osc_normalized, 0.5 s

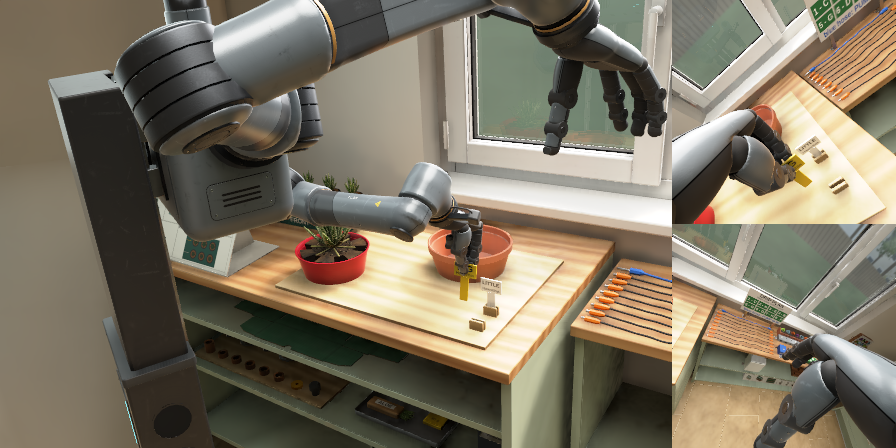R 382 -450 1290, 0 0 -100, 100 0 0, 96, tips 17 -13 122, 29 106 123, 6 107 125, -18 107 121. L 481 -58 929, 0 0 -100, -89 -45 0, 0, tips 17 -38 123, 24 -53 125, 6 -51 125, -13 -40 62. Base. Camera -189 -998 1520, 37 85 -39, 89 -44 -10

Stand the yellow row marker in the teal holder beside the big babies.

[0.000, 0.000, 0.000, 0.000, 0.000, 0.000, -1.00, 0.000, 0.000, 0.000, 0.000, 0.000, 0.000, 0.000, 0.000, 0.000, 0.000, 0.000, 0.000, 0.007, 0.735, 0.010, 0.133, -0.044, -0.231, 1.00, 0.000, 0.000, 0.000, 0.000, 0.000, 0.000, 0.000, 0.000, 0.000, -0.001, -0.007, -0.020, 0.000, 0.000, 0.000]
